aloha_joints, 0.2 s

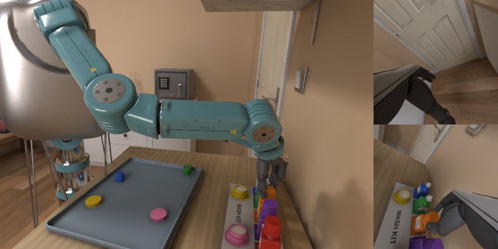R joints 26 50 -2 59 72 -62 -46, 487 -551 112, -1 -1 -100, 95 30 -1, 13, tips 15 27 125, 16 66 126, 6 44 73. L joints -25 52 -4 117 21 -44 35, 336 369 43, 0 0 -100, -100 0 0, 96, tips 15 12 123, 21 -106 124, 4 -106 125. Torso joints 382. Base. Camera 111 -915 419, 37 89 -28, 93 -38 2
[-0.429, 0.900, -0.077, 2.045, 0.366, -0.774, 0.609, 1.00, 0.015, 0.012, 0.123, 0.021, -0.106, 0.124, 0.004, -0.106, 0.125, 0.446, 0.875, -0.030, 1.034, 1.251, -1.085, -0.804, 0.14, 0.015, 0.027, 0.125, 0.016, 0.066, 0.126, 0.006, 0.044, 0.073, 0.382, 0.000, 0.000, 0.000]

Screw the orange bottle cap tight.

[-0.430, 0.903, -0.075, 2.048, 0.368, -0.776, 0.610, 1.00, 0.015, 0.012, 0.123, 0.021, -0.106, 0.124, 0.004, -0.106, 0.125, 0.282, 0.863, 0.024, 1.289, 0.923, -0.969, -0.149, 0.00, 0.019, 0.058, 0.112, 0.021, 0.036, 0.112, 0.006, 0.044, 0.070, 0.381, 0.000, 0.000, 0.000]
